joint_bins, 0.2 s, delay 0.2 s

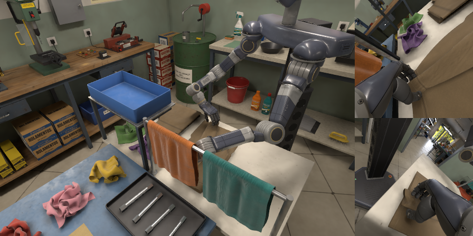R joints 45 41 -83 82 82 -91 -95, 356 -87 42, -4 7 -100, -63 77 8, 40, tips 15 19 124, 21 74 125, 4 75 125, -13 75 121, -28 77 109. L joints 27 48 -33 45 52 -66 -57, 628 244 39, -2 4 -100, -69 72 5, 41, tips 15 -19 125, 21 -74 125, 4 -75 125, -12 -75 121, -28 -77 109. Torso joints 621. Base. Camera 807 894 845, -18 -79 -58, -96 26 -5

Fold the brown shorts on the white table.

123 134 119 138 114 133 146 108 128 128 128 128 128 128 128 128 128 128 128 128 128 128 128 131 125 136 124 143 130 110 108 128 128 128 128 128 128 128 128 128 128 128 128 128 128 128 128 128 128 128
